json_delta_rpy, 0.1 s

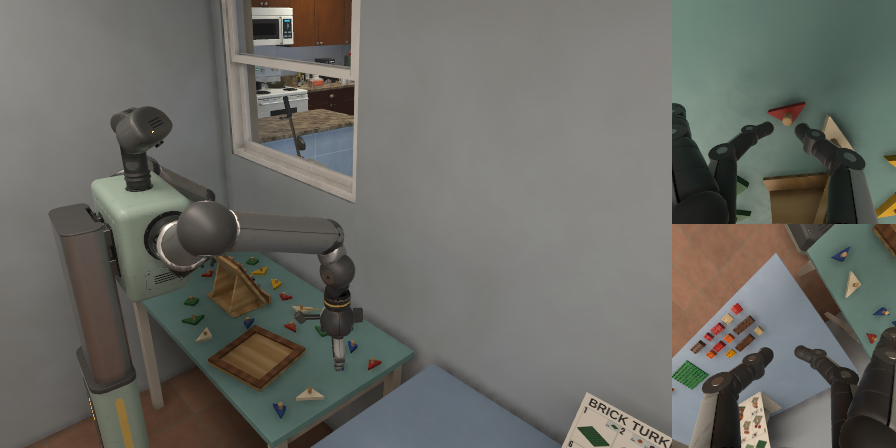R 298 -541 345, 0 -1 -100, 50 87 -1, 24, tips 0 -21 145, 23 103 129, 0 20 147, -23 103 129. L 418 579 61, -8 2 -100, 97 -22 -8, 24, tips 0 22 145, 23 -103 129, 0 -20 146, -23 -103 129. Base. Camera -247 -1267 1091, 54 73 -41, 80 -59 1

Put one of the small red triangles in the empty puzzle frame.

{"left": {"position": {"x": 0.4, "y": -0.4, "z": -7.8}}}
